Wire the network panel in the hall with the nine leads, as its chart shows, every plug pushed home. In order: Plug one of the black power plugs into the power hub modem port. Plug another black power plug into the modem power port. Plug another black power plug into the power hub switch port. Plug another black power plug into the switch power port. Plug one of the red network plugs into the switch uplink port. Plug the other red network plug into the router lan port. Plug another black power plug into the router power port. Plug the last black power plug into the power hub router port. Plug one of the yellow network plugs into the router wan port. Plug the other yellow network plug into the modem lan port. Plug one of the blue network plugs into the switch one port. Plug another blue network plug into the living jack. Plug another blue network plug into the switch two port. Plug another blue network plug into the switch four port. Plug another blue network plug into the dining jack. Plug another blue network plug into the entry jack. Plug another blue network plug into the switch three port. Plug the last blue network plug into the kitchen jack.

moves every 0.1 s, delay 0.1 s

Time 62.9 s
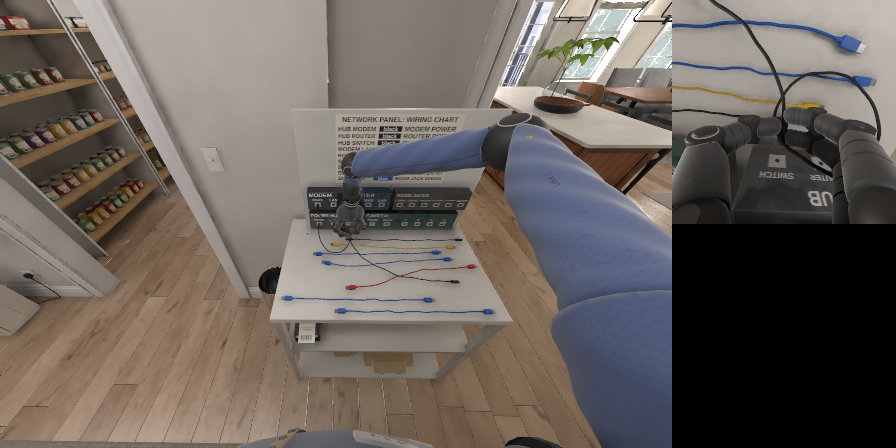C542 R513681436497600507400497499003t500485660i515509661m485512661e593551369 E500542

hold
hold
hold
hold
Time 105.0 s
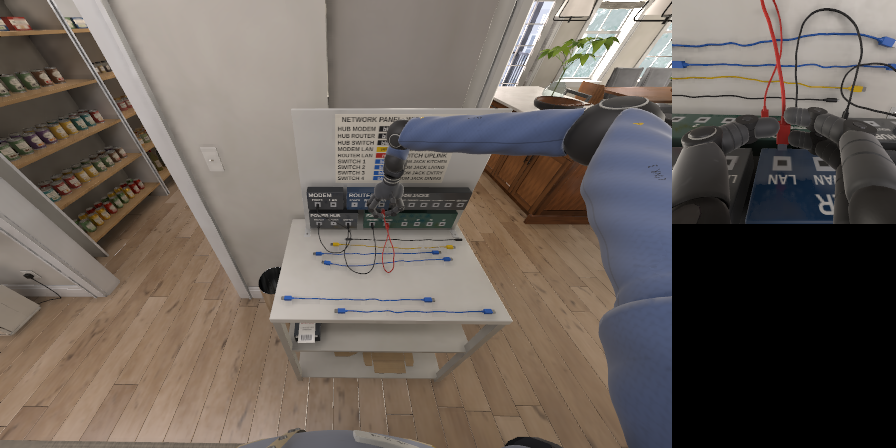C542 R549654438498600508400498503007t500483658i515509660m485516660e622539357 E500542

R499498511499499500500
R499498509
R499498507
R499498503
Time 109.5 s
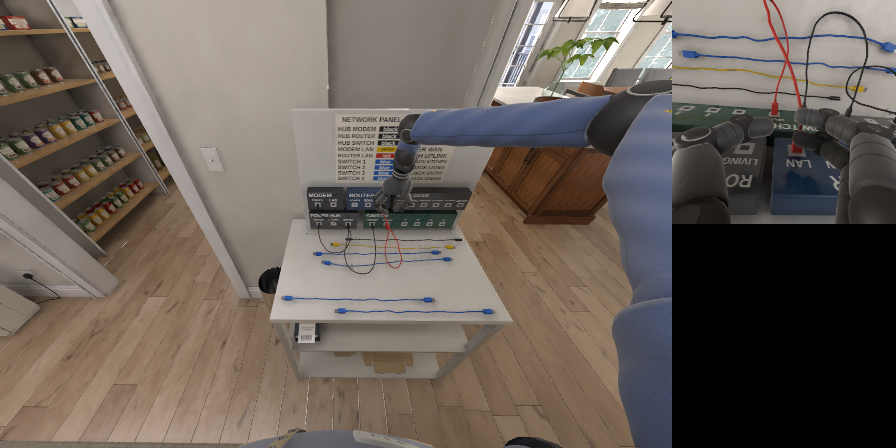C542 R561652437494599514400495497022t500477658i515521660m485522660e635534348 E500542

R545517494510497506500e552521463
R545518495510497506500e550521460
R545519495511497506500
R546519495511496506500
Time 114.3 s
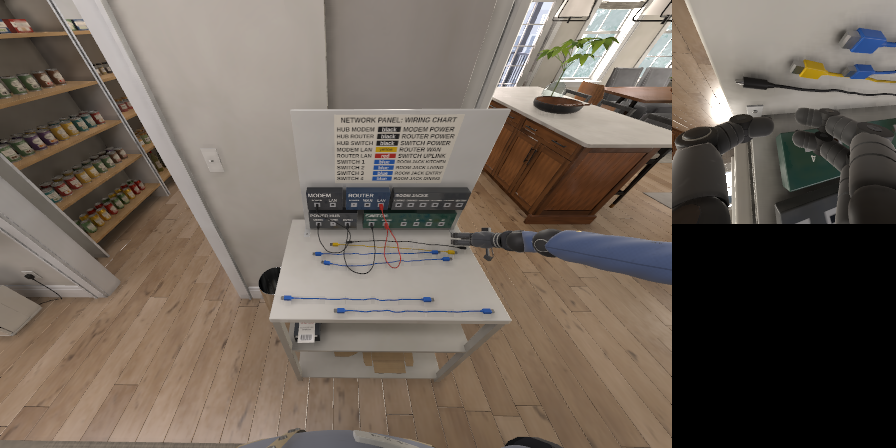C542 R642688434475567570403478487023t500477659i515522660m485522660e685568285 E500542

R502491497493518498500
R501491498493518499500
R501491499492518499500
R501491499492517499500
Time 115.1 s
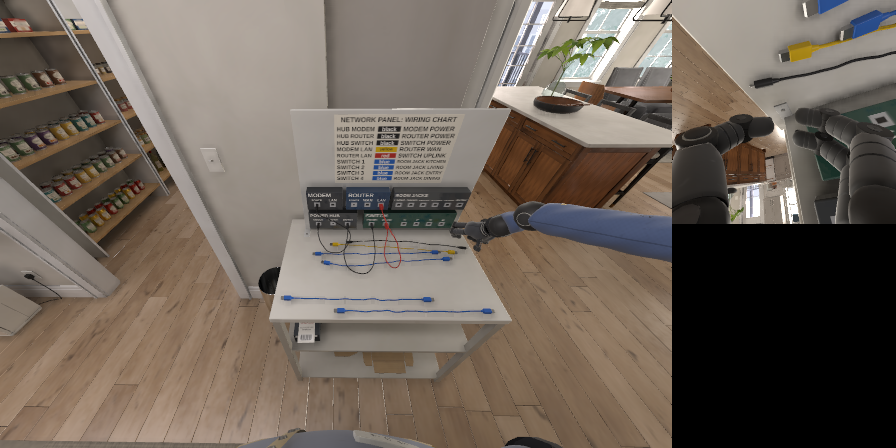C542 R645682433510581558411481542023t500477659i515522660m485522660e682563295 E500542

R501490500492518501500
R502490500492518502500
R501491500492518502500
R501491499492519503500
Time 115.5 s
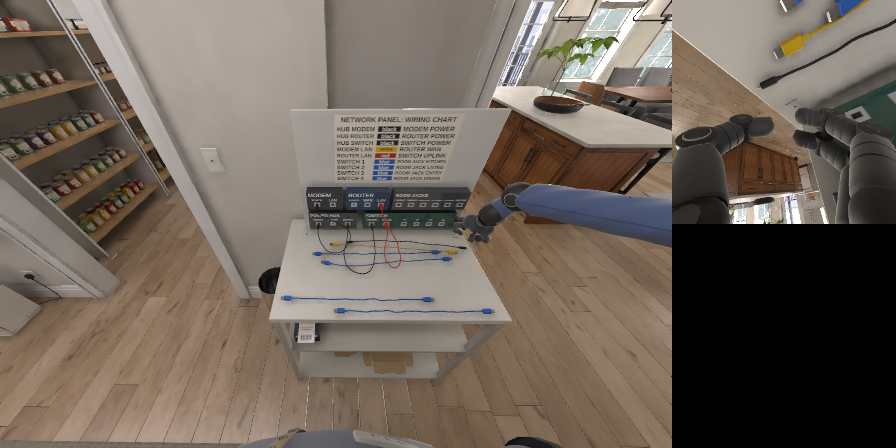C542 R646679432520587545426483566023t500477659i515522660m485522660e677561304 E500542

R501491499493518503500
R502491499493518503500e483496527
R504492499493518503500e482496527
R503496499493518504500e483499525
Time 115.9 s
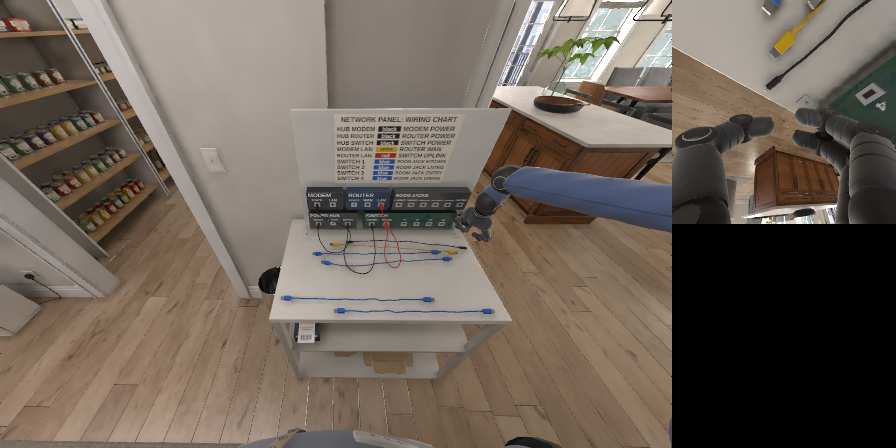C542 R648676432525592531447487584023t500477659i515522660m485522660e671559313 E500542

R503500499493518505500
R502503499494518505500
R501505499494518505500
R501506499495518506500
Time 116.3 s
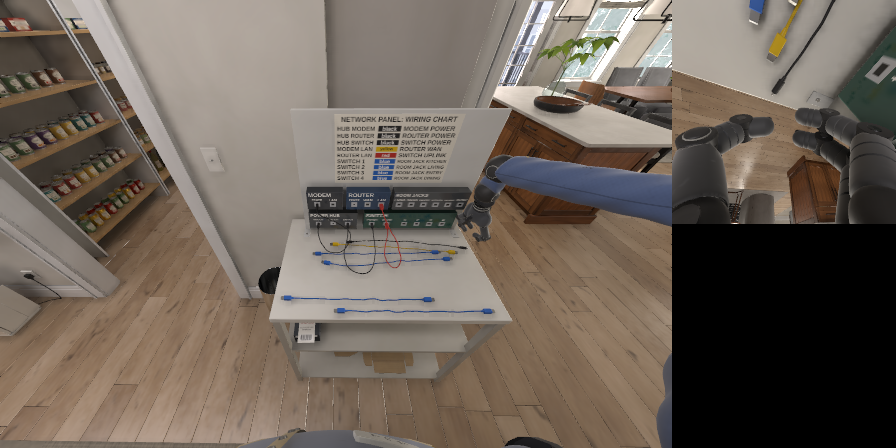C542 R650677431524596516473491596023t500477659i515522660m485522660e665560321 E500542

R500506499496517506500
R500503498497510503500
R498499499
hold
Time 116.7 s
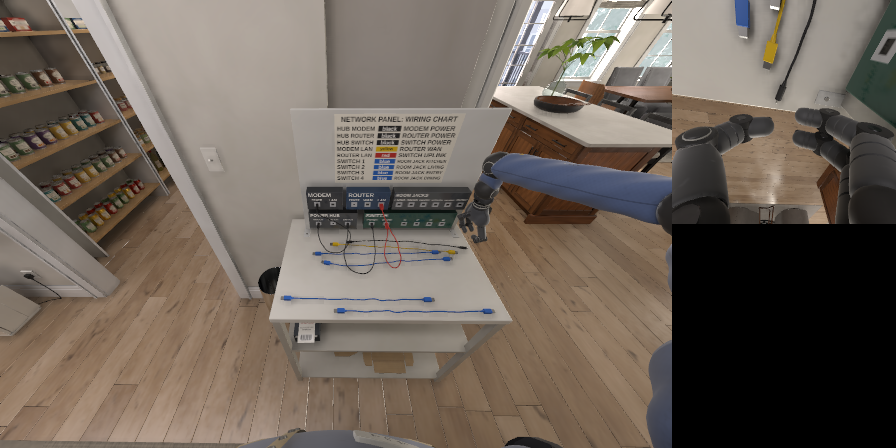C542 R650680431520598508488494599023t500477659i515522660m485522660e662562325 E500542

hold
hold
R500502499499508503500
R500505499498515506500
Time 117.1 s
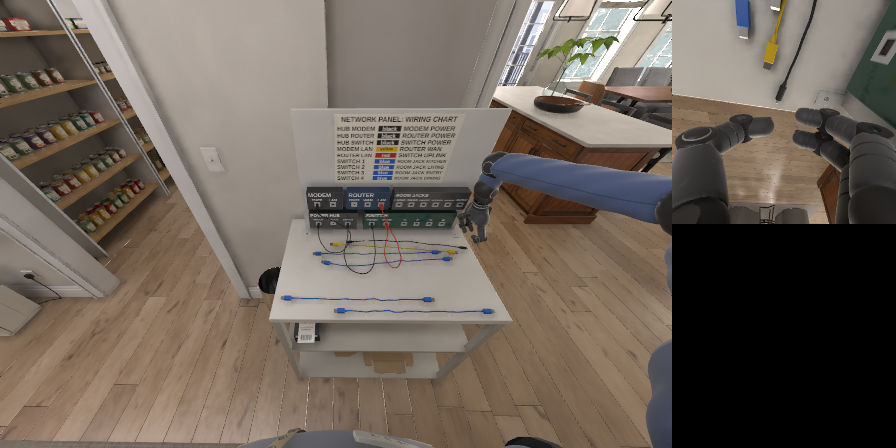C542 R650680431519598506493495600023t500477659i515522660m485522660e661563326 E500542

R500507499497517507500
R500507500497517507500
R500509499498514506500
R500510499499509504500e492508506
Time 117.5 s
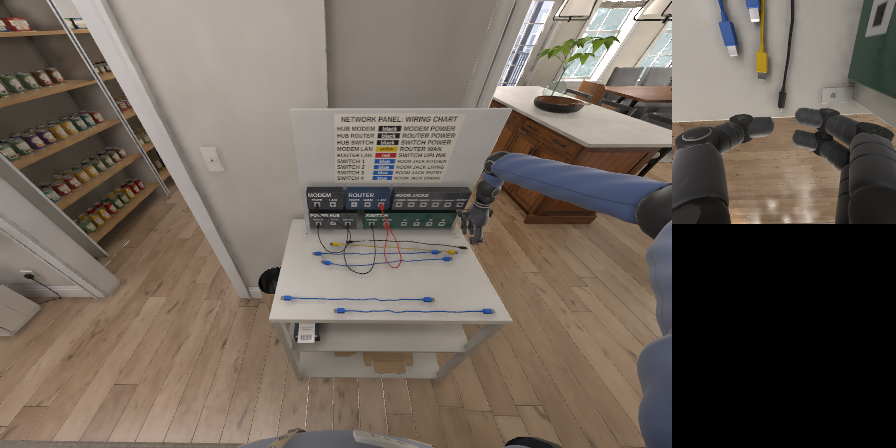C542 R650684431510599499515499599023t500477659i515522660m485522660e658566328 E500542

R500506499500505502500
hold
hold
hold
R493508498500497499500
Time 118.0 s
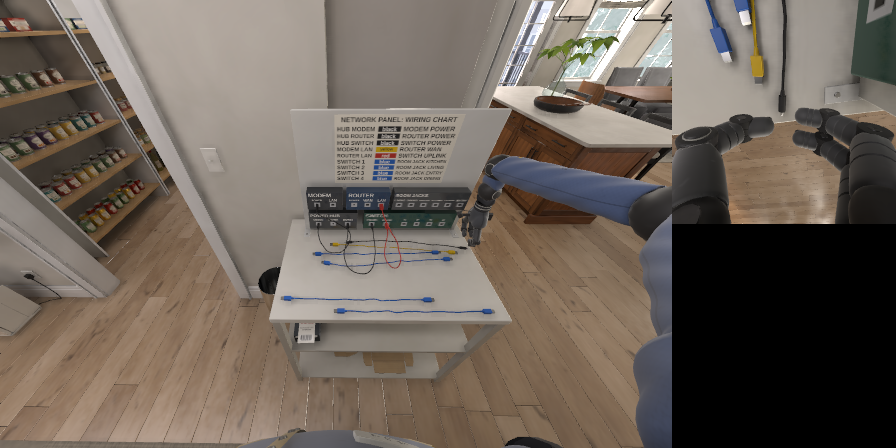C542 R650687431507600498522500598023t500477659i515522660m485522660e657568329 E500542

R488519497500494499500
R488525498500494500500
R491523498501496500500
R495518498501498500500
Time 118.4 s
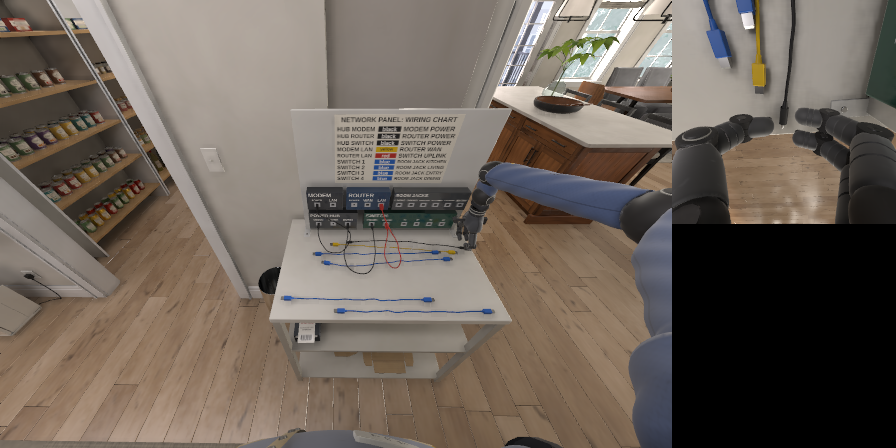C542 R647694431508600498515500599023t500477659i515522660m485522660e656572331 E500542

R498513498
R499509499
R499507499
R499503499
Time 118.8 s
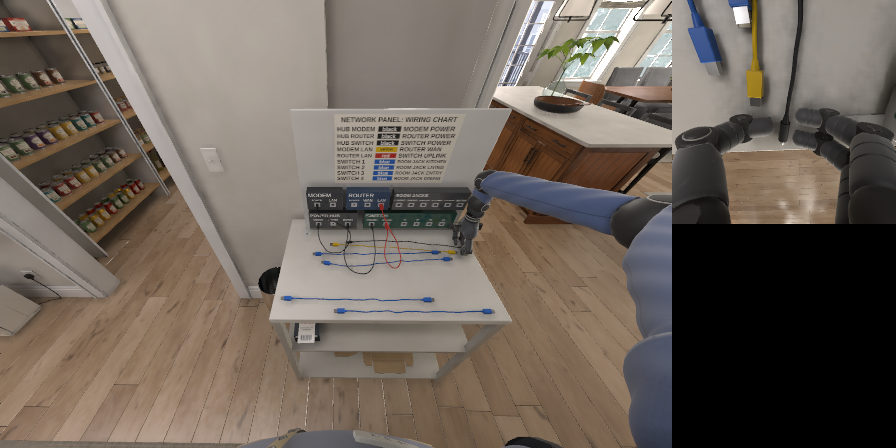C542 R646702430508600499514500599023t500477659i515522660m485522660e655576331 E500542

hold
hold
R499498498
R498496498t500504500i500497501m500496500
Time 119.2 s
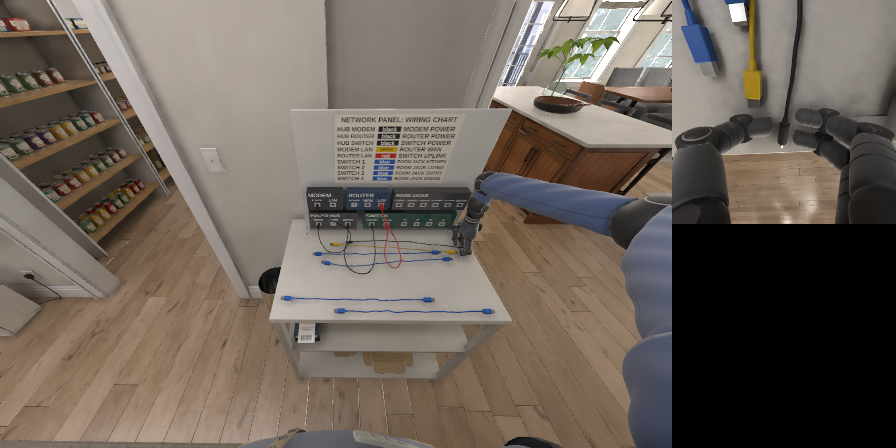C542 R646702431508600500514499599022t500477659i515522659m485522660e655576331 E500542

Rt500505500i500496501m500495500
R499496499i500495500m500495500
Rt500504500i500495500m500495500
Rt500503500i500495500m500495500
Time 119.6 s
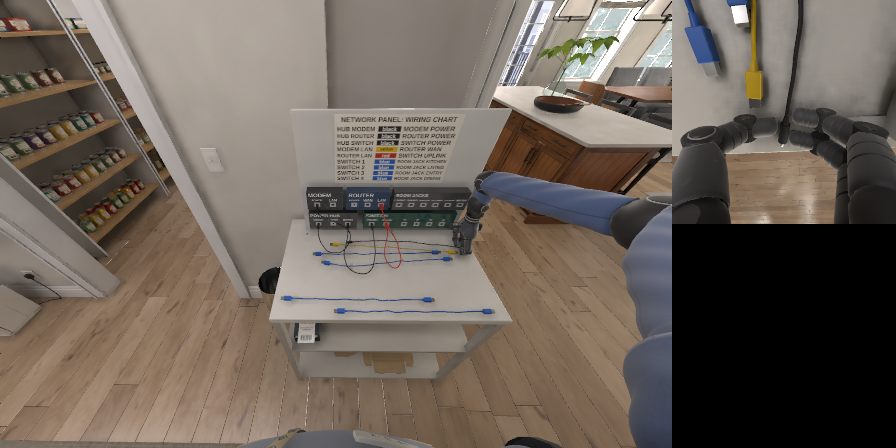C542 R646701430508600499514500599012t500482659i515517660m485516660e655576331 E500542

Rt500503500i500495500m500495500
Rt500503500i500495500m500495500
Rt500504500i500495500m500495500
Rt500499500i500495500m500499500
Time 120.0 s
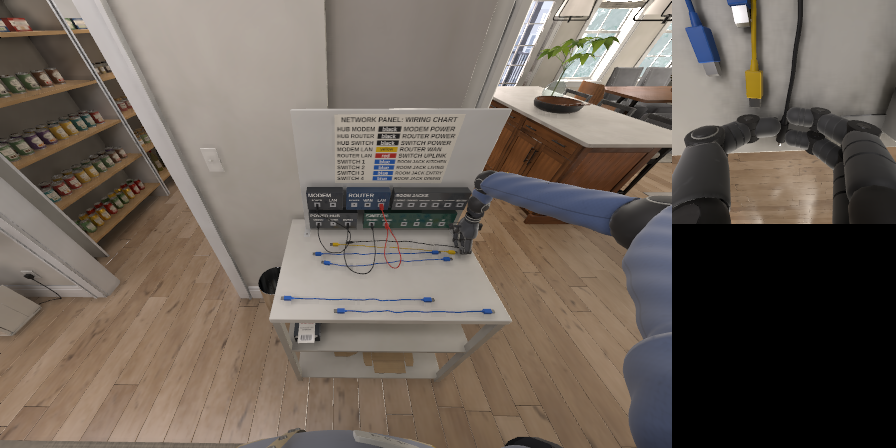C542 R646701430508600499514500599005t500484659i515511660m485512661e655576331 E500542

Ri500494499m500500499
Ri500494499
Rt500502499i500499499m500499499
Rt500505498i500498499m500496499
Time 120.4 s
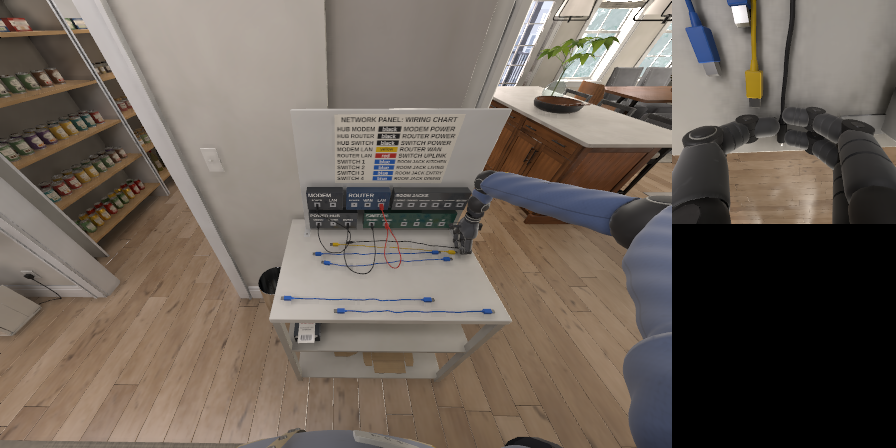C542 R646701430508600499514500599004t500483659i515507661m485512660e655576331 E500542

Ri500499498
Ri500498498
Rt500505498i500497498m500496498
Rt500505497m500495498
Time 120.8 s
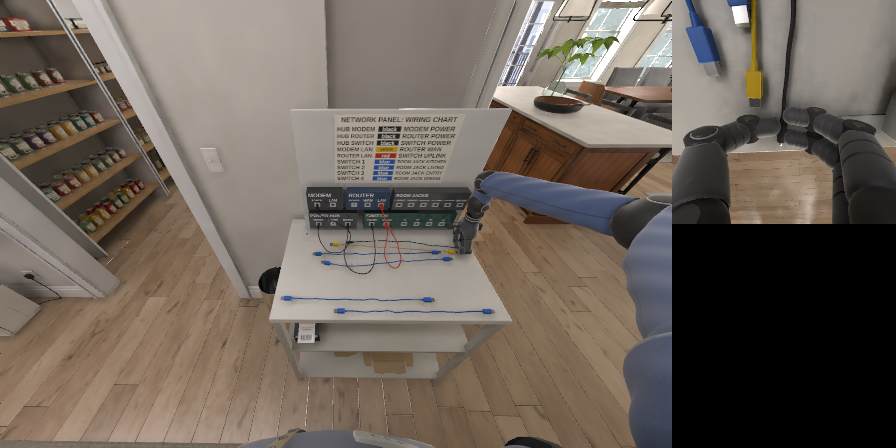C542 R646701430508600499514500599003t500484659i515508660m485512661e655576331 E500542

R499498499t500506497i500496498
R499495499
R499489499t500507496i500495497m500494497
R501478498500500498500e499490504
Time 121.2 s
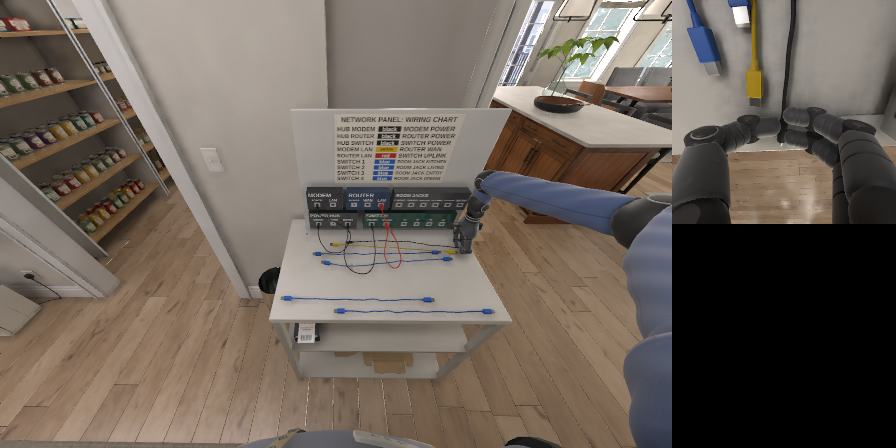C542 R646700430508600499514499599003t500484659i515508660m485512661e655575330 E500542

R504468498499500496500t500508496i500494497m500493496e498484505
R506457498499499495500e500481503
R508451497499498494500e501478502
R513449496499498493500t500509495i500493496m500491496
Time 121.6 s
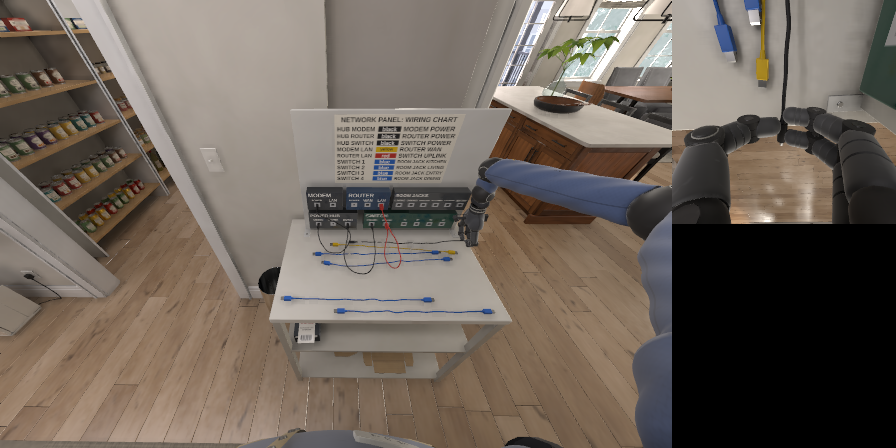C542 R649683430515599499512499599003t500485659i515508661m485512661e658565329 E500542

R518451496499497494500
R526455495498497494500t500510494i500492495m500491495
R533459494498497494500
R536460493499496495500t500511493i500491495m500490494
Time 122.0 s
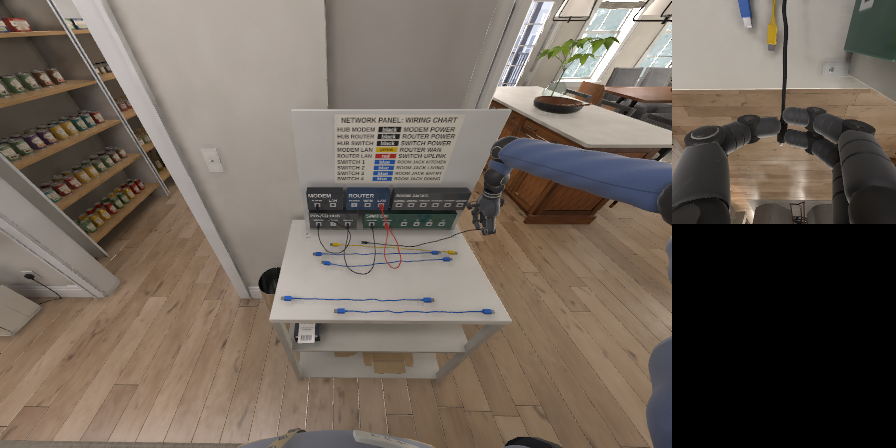C542 R661664428523597499507499600003t500485659i515508661m485512661e661556326 E500542

R537459492499495495500
R536459492500494494500t500512493m500489494e500444495
R535459492500493494500
R541453491500492494500t500513492i500490494m500488494
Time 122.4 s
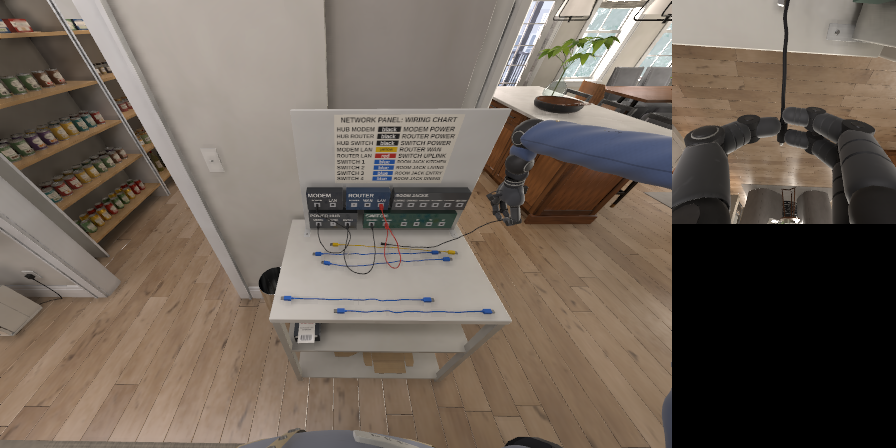C542 R675649425530595501499499600002t500485659i515508661m485512661e664540320 E500542

R539452490500492495500
R525456493500493495500t500514491i500489493m500487493
R507456497500495496500e499481496
R486455501500497497500t500515491i500488493e490469505
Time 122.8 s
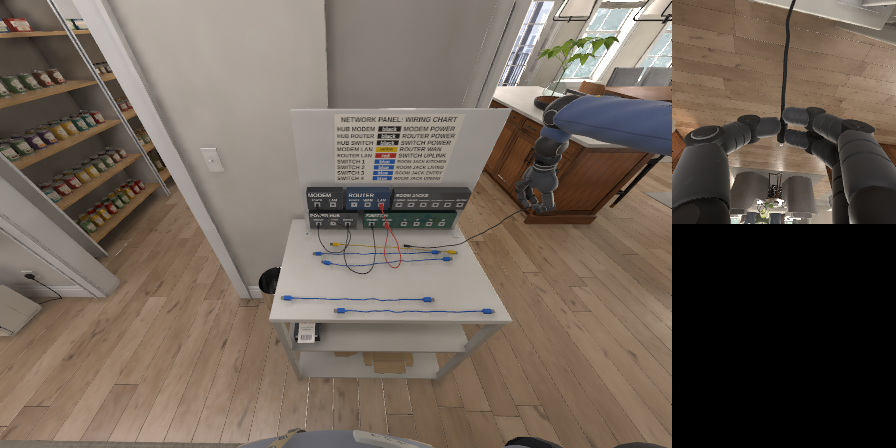C542 R687629423535593505488499599002t500485659i515508661m485512661e668530313 E500542

R469455503499498498500e483461509
R460458504t500516490i500488492m500486492e478461513
R457460505e475462515
R457463505t500517489i500487491m500485491e474464514
